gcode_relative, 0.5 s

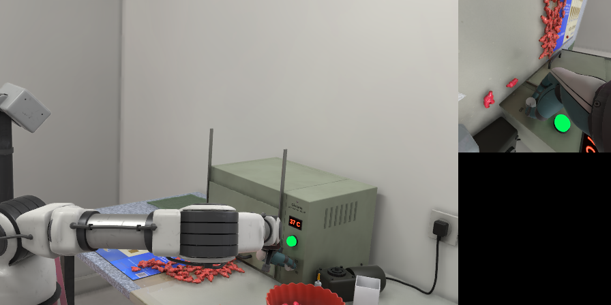R 970 17 75, 85 11 -52, -31 90 -31, 15, tips 18 26 124, 15 67 125, 7 45 64, -10 42 57. Camera 288 -1230 693, 36 91 -21, 93 -35 6

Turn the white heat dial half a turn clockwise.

G91 G1 X-10.9 Y-5.6 Z0.1 A-0.1 B0.5 C0.0 S28.6
M100 (thumb) -1.1 -5.8 0.0
M100 (index) 0.0 5.2 0.0
M100 (middle) 0.0 -1.4 9.5
M100 (ring) 0.1 -0.8 5.3
